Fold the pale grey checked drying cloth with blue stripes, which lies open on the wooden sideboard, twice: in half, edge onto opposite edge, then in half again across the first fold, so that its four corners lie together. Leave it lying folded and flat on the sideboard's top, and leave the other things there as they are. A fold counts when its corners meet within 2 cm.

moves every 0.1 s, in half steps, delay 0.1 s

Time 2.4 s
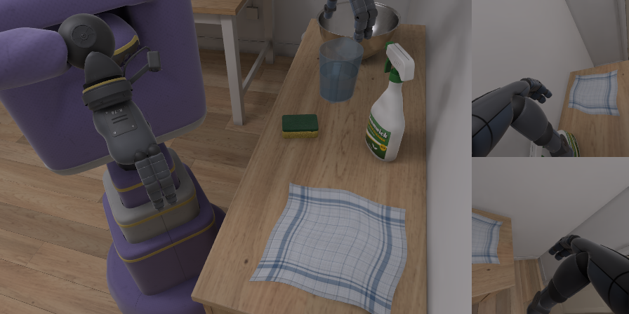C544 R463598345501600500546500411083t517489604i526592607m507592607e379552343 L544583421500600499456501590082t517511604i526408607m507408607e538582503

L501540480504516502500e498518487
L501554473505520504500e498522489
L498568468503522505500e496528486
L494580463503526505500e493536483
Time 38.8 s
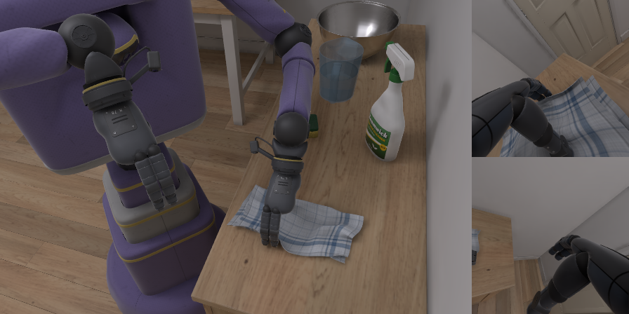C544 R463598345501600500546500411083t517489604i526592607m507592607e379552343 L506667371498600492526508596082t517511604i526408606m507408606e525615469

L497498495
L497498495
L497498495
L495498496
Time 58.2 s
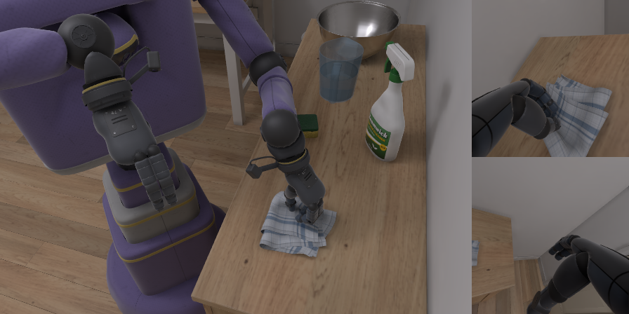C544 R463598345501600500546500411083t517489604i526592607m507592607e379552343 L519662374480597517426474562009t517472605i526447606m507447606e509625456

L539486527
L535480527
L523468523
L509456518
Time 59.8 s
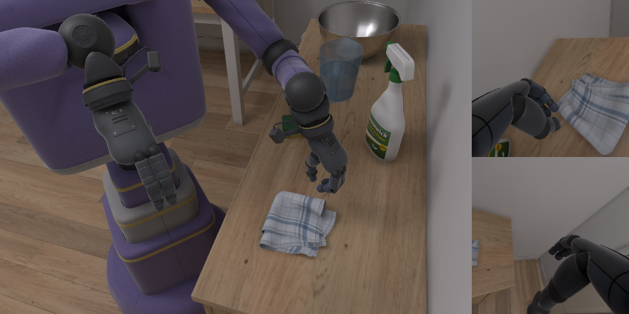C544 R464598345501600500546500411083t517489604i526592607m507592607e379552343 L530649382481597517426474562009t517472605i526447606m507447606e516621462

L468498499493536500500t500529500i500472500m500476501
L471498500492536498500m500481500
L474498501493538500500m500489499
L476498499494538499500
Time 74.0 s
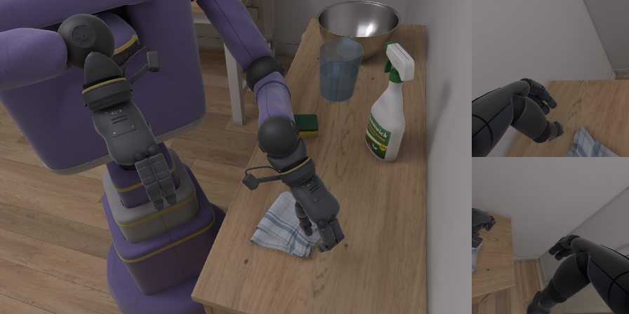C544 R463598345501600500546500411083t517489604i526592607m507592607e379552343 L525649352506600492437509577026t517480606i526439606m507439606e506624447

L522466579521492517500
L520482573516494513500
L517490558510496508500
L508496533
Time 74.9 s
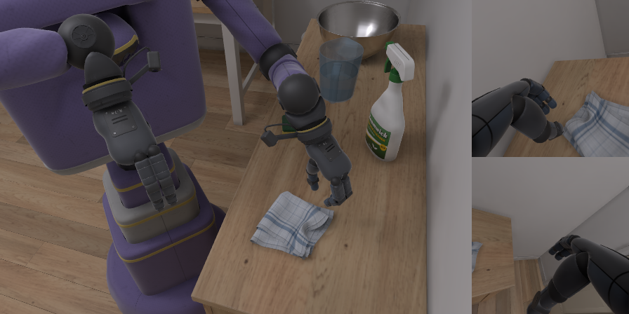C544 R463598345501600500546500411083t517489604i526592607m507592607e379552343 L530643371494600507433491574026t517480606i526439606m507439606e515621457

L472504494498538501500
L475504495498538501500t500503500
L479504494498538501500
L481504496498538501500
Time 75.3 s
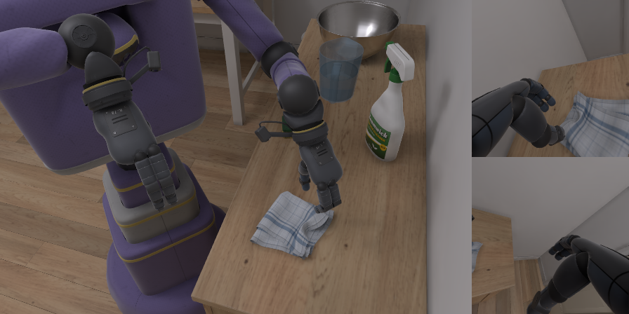C544 R463598345501600500546500411083t517489604i526592607m507592607e379552343 L525645369496600507455492589039t517487605i526432606m507432606e516621458

L481504496500538500500
L481504496500538500500
L482504498498538501500
L483504497498538501500
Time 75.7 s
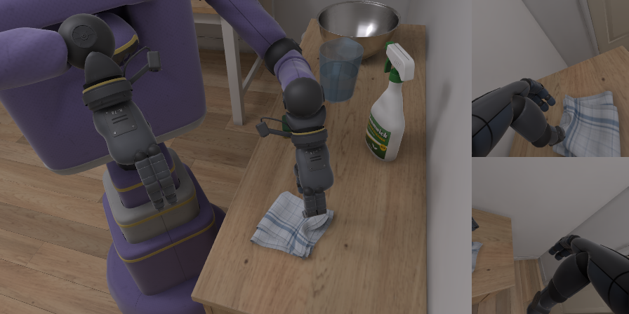C544 R463598345501600500546500411083t517489604i526592607m507592607e379552343 L521646368498600507482493598040t516487605i526432606m507432606e518619459

L483506497498538501500
L483506497498538501500
L484506498498536501500
L484506498498536501500
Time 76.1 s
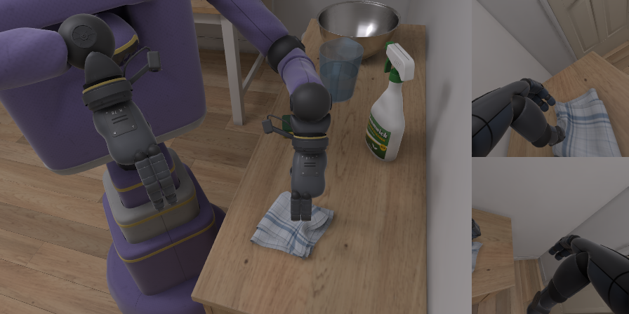C544 R463598345501600500546500411083t517489604i526592607m507592607e379552343 L518648367499600506511494599040t517487605i526432606m507432606e520618459

L484508498500538500500
L484508498500538500500
L484510498498538501500
L484510498498538501500
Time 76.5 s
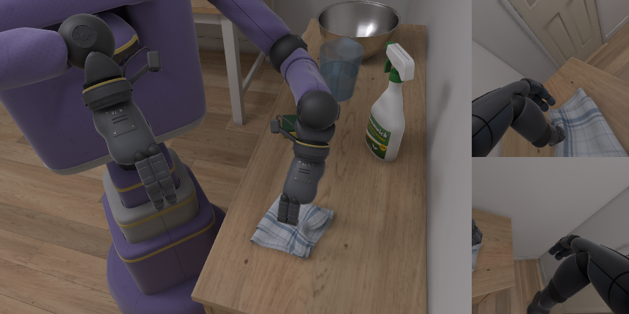C544 R463598345501600500546500411083t517489604i526592607m507592607e379552343 L515650366500600505538495592040t517487605i526432606m507432606e521616456

L486510497498538501500
L486512497497538499500
L484516498499538498500
L484518498500536500500
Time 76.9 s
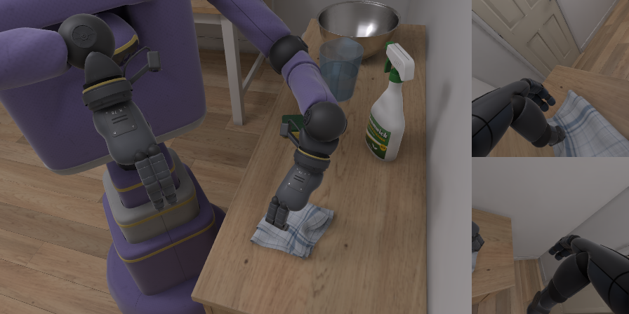C544 R463598345501600500546500411083t517489604i526592607m507592607e379552343 L512653365501600503563497578040t517487605i526432606m507432606e520615452

L486528497500530500500
L486540497500522500500
L487542499500512500500
L493538500
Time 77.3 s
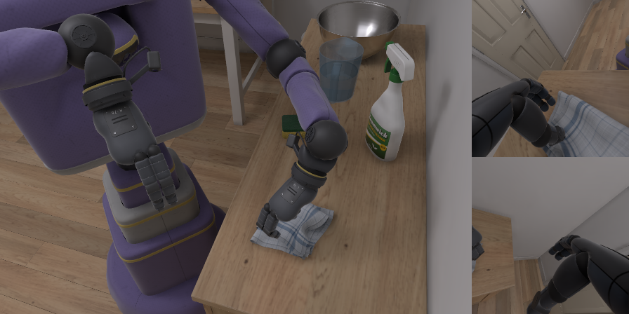C544 R463598345501600500546500411083t517489604i526592607m507592607e379552343 L509660364502600502579497561040t517487605i526432606m507432606e518614447

L497528502
L498520501
hold
L498500501
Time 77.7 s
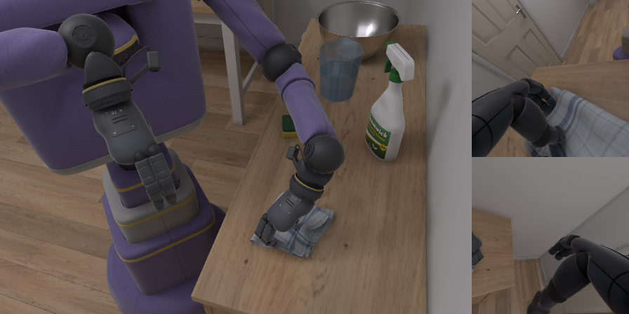C544 R463598345501600500546500411083t517489604i526592607m507592607e379552343 L508667364502600502580497560040t517487605i526432606m507432606e516616446

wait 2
L502502503t500505500i500494501m500494501
L503502505i500493501m500493501
L504502507i500493501m500493501
L503504505500500500500i500494500m500494500
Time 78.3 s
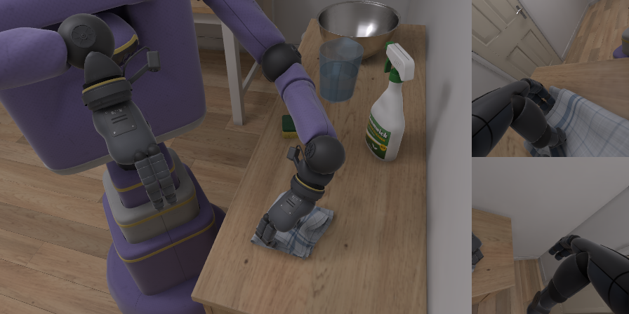C544 R463598345501600500546500411083t517489604i526592607m507592607e379552343 L509667364502600501580498560046t516491605i526429606m507429606e516616446

L501504504
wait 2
Li500498501m500498501
L497500502i500499501m500499501
L498482497502494499500
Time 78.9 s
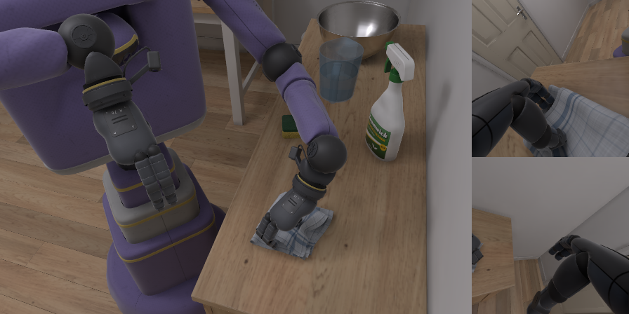C544 R463598345501600500546500411083t517489604i526592607m507592607e379552343 L509667364501600501580499560051t516492605i526426606m507426606e516616446

L501466490501488497500
L506462484499478498500i500501500m500501500
L507468481497468499500i500502499m500502499
L507478481497464499500i500503499m500503499
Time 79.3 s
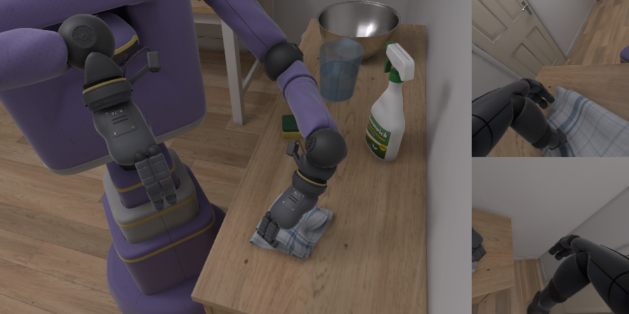C544 R463598345501600500546500411083t517489604i526592607m507592607e379552343 L510662362502600501574498567052t516492605i526425607m507425607e517615447

L506484479500464500500i500502500m500502500
L506490479500464500500
L504492478497462499500
L506496479497462499500
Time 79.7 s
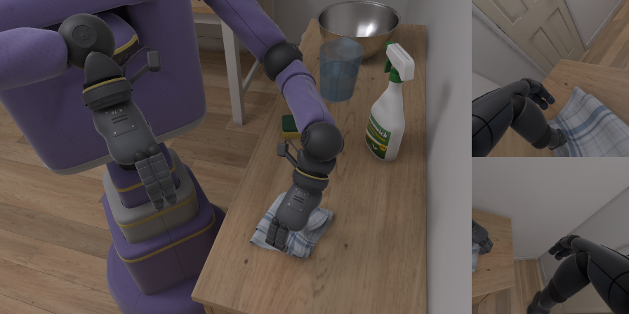C544 R463598345501600500546500411083t517489604i526592607m507592607e379552343 L512659357501600501553498584049t516492605i526428607m507428607e517616447

L506498479499464498500
L506502477499464498500
L508508476497464499500
L509518477497472499500
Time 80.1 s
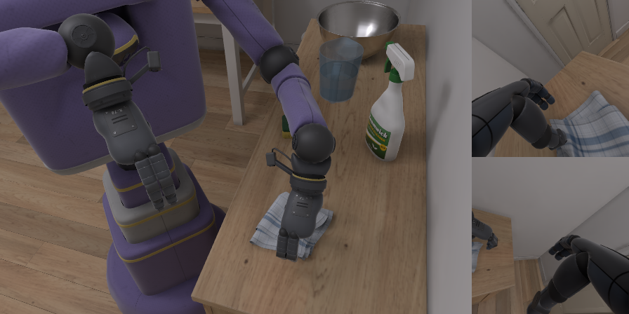C544 R463598345501600500546500411083t517489604i526592607m507592607e379552343 L514660353501600501528499596049t516492605i526428607m507428607e514618446

L508524480499484498500
L504524488500492500500
L501520494
L500512500
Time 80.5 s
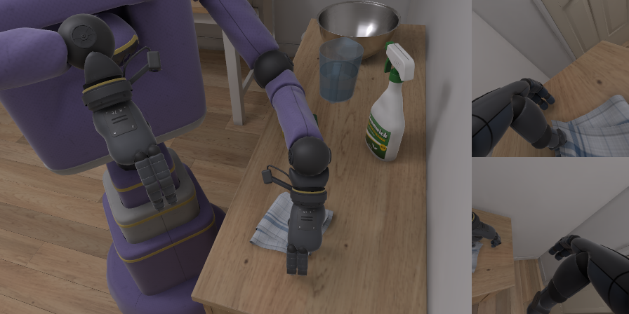C544 R463598345501600500546500411083t517489604i526592607m507592607e379552343 L515665348500600501513499599049t516492605i526428607m507428607e511619443

hold
hold
hold
hold
L498494504494502499500t500495500i500505500m500505500
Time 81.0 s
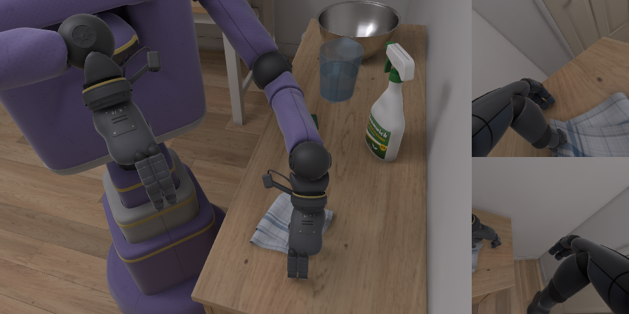C544 R463598345501600500546500411083t517489604i526592607m507592607e379552343 L516667348500600501513499599049t516492605i526428607m507428607e510619443

L498494508488502501500
L499494510487500502500t500495500i500505500m500505500
L499494510489500502500t500496500i500505500m500505500
L498496508491500501500t500496500i500506500m500506500
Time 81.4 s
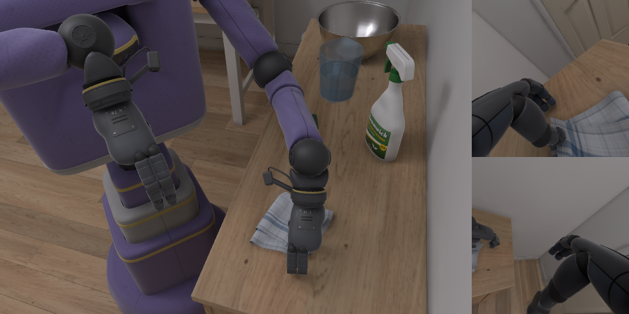C544 R463598345501600500546500411083t517489604i526592607m507592607e379552343 L516666349500600494514506599040t517488605i526432607m507432607e511620447

L498498508491500501500t500496500i500506500m500506500
L498496508494500502500t500496500i500506500m500506500
L498496508494500502500t500496500i500506500m500506500
L498496508493500500500t500496500i500506500m500506500
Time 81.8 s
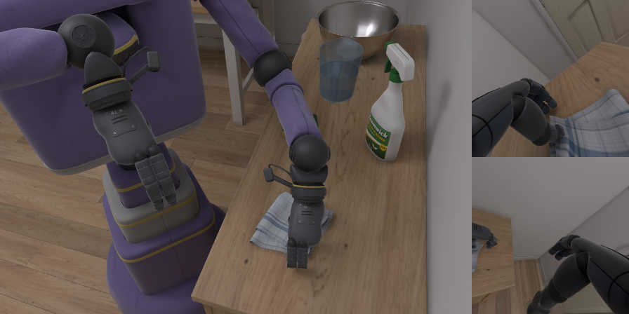C544 R463598345501600500546500411083t517489604i526592607m507592607e379552343 L516666350499599488513512598029t517484605i526439607m507439607e511622450

L498498508493502500500t500496500i500506500m500506500
L498498508494502502500t500496500i500506500m500506500
L499498510494500502500t500496500i500506500m500506500
L498496508494500502500t500495500i500506500m500506500
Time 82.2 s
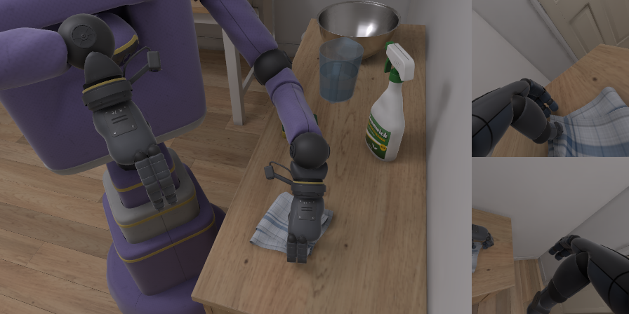C544 R463598345501600500546500411083t517489604i526592607m507592607e379552343 L516666352498599483514517598017t517479605i526447607m507447607e511623454

L498496508496500501500t500495500i500506500m500506500
L500496507t500495500i500506500m500506500
L498498508t500495500i500506500m500506500
L497498507t500495500i500506500m500506500
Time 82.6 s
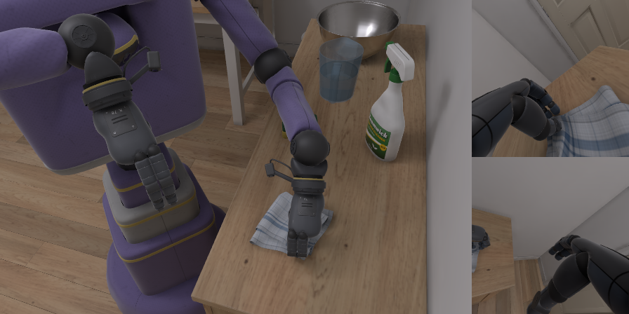C544 R463598345501600500546500411083t517489604i526592607m507592607e379552343 L516666353497598480514520597005t517474606i526454607m507454607e511624456

L497496507t500495500
L500496507t500495500
L500496507t500494500
Lt500493500
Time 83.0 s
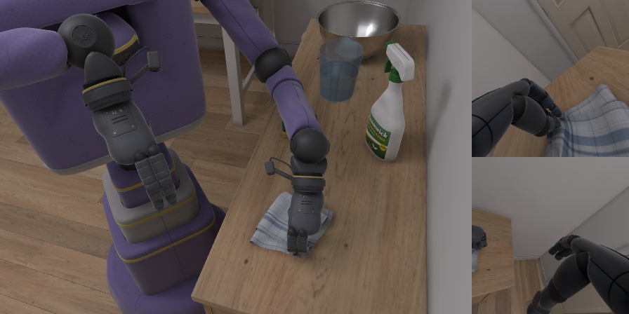C544 R463598345501600500546500411083t517489604i526592607m507592607e379552343 L516665354497598480514520597000t517470606i526458607m507458607e512624458

L497494502t500492499i500502499m500502499
L498492501t500492499
L498492501t501486495i500509495m500506497
L498494501497500499500t502476489i500516490m500510494
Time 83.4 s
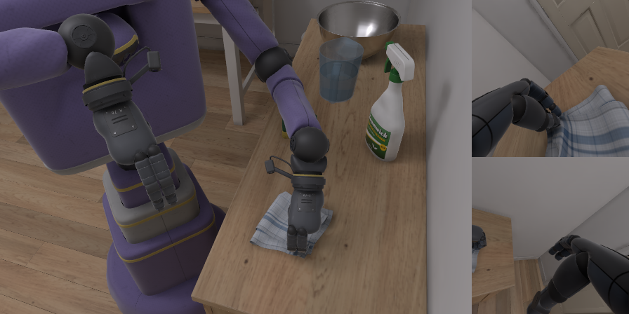C544 R463598345501600500546500411083t517489604i526592607m507592607e379552343 L516665355497598480514520597000t517468607i526457608m507457608e512624458

Lt504469484i500521486m500513493
L498496501500500500500m500512493
Lt503472485
hold
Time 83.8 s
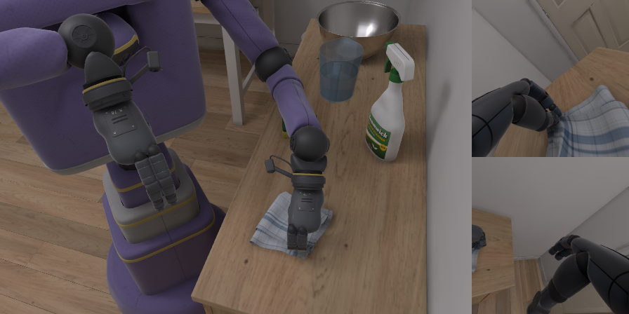C544 R463598345501600500546500411083t517489604i526592607m507592607e379552343 L517664355497598479514521597000t517464606i526459607m507459607e512624458

hold
L504494507
L512494511
L516496513
L512500511
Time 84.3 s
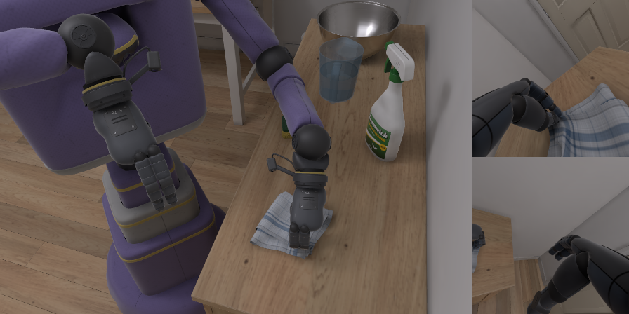C544 R463598345501600500546500411083t517489604i526592607m507592607e379552343 L518664356498598480514521597000t517464606i526459607m507459607e513624459

L508504509
L506506506
L502504503
hold
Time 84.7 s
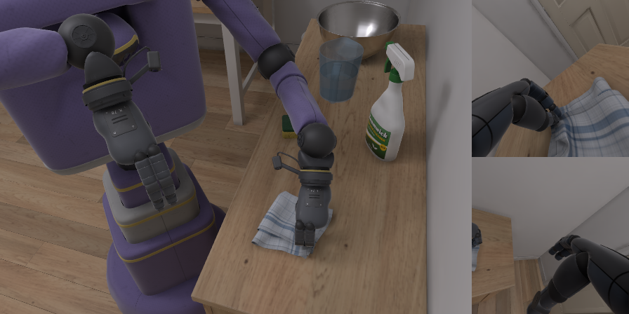C544 R463598345501600500546500411083t517489604i526592607m507592607e379552343 L520665357497598479514521597000t517464606i526459607m507459607e514623460

hold
hold
L499494503
L501492504
L503492505
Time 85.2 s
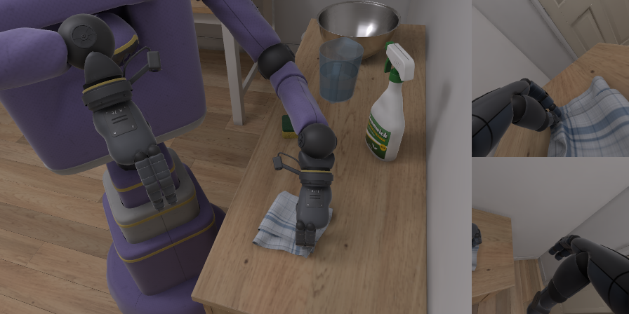C544 R463598345501600500546500411083t517489604i526592607m507592607e379552343 L521665357497598480514521597000t517464606i526459607m507459607e514623460

L504494507
L503500505
L499504503
L498502501
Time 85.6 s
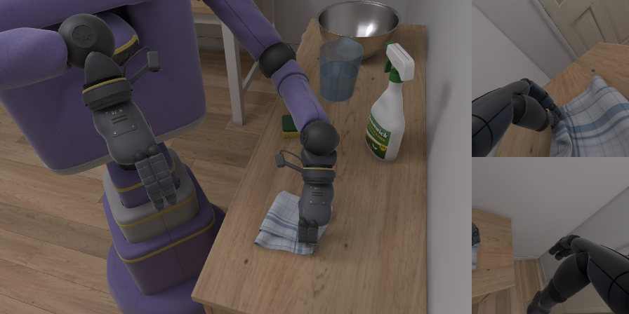C544 R463598345501600500546500411083t517489604i526592607m507592607e379552343 L522665358498598479513521597000t517464606i526459607m507459607e514623461

hold
hold
L498498501t503473486i500518488
L497498499502500499500t502484492i500509493m500502498
L498498497504500499500t500505499i500490499m500490500
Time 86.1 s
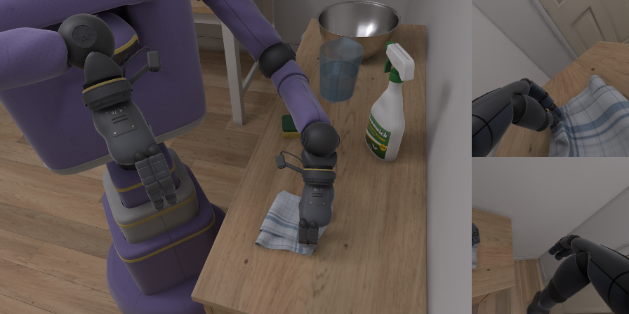C544 R463598345501600500546500411083t517489604i526592607m507592607e379552343 L522666358498598480514521597000t517464606i526459607m507459607e514623461

L497498495t500517501i500476500m500479501
L497496495502500499500t499521501m500475501
L497494495503500498500t499521500i500484499m500484499
L498492494t499511499i500493499m500493499
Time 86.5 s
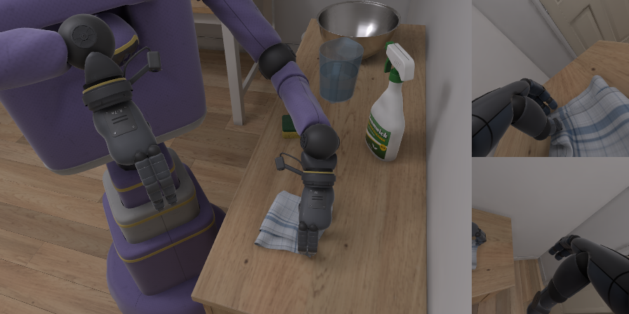C544 R463598345501600500546500411083t517489604i526592607m507592607e379552343 L522666357498598482514518597026t517479606i526438607m507438607e514623459

L499490491503500501500t500504500
L497490488503500501500
L496488483
L495488482503500498500
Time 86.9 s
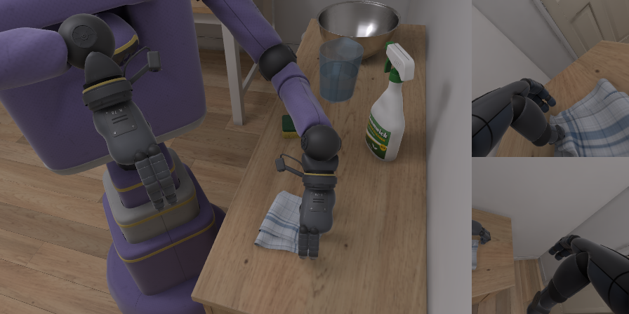C544 R463598345501600500546500411083t517489604i526592607m507592607e379552343 L522664355498599484514516598036t517486606i526434606m507434606e514622456

L497484481504498499500
L499478481507490500500
L502472482507484500500
L507472486510476501500
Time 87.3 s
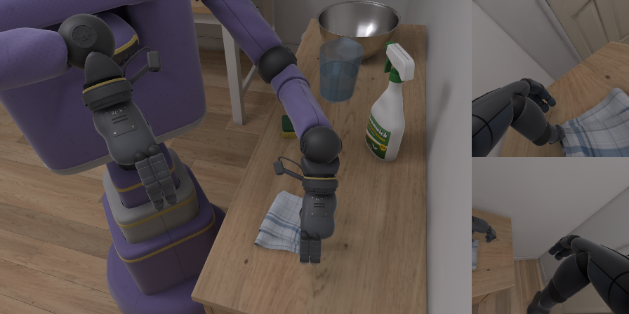C544 R463598345501600500546500411083t517489604i526592607m507592607e379552343 L521661350499599489509511599036t517486606i526434606m507434606e514620451

L512474489513472501500
L513478494516470502500
L514478496516470502500
L515480497516470502500
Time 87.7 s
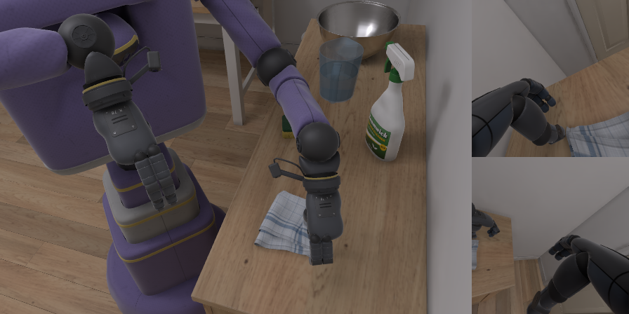C544 R463598345501600500546500411083t517489604i526592607m507592607e379552343 L524657348498600499489501599036t517486606i526434606m507434606e513618445

L515480497516470502500
L513476498516470502500
L514474500514472500500
L507482500509482499500
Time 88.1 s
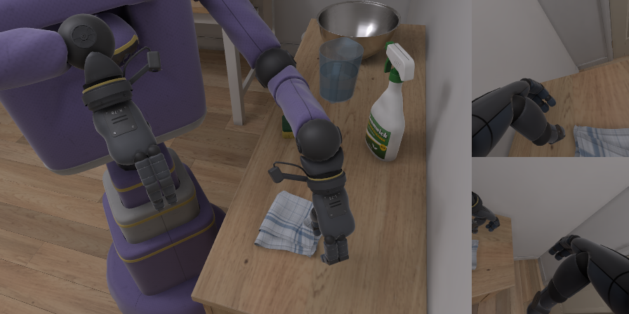C544 R463598345501600500546500411083t517489604i526592607m507592607e379552343 L528653348495599510467489594036t517486606i526434606m507434606e512615439

hold
hold
hold
L489518509489506498500
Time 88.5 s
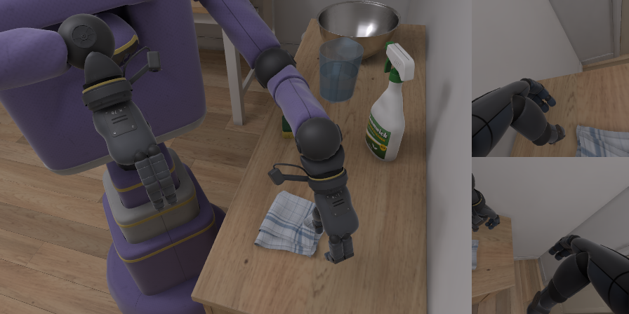C544 R463598345501600500546500411083t517489604i526592607m507592607e379552343 L528652348495599513462486592036t517486606i526434606m507434606e512614437

L481538515478510493500
L479548516474512491500
L483546511474512491500
L488536508482508495500
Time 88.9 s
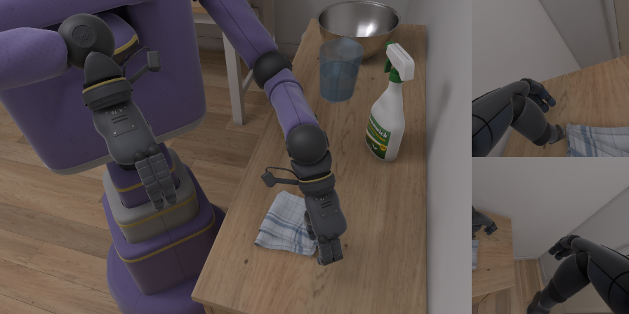C544 R463598345501600500546500411083t517489604i526592607m507592607e379552343 L525660350501600498468502595036t517486606i526434606m507434606e511620445

L493524504492504498500
L497518502
L498516501
L499508498
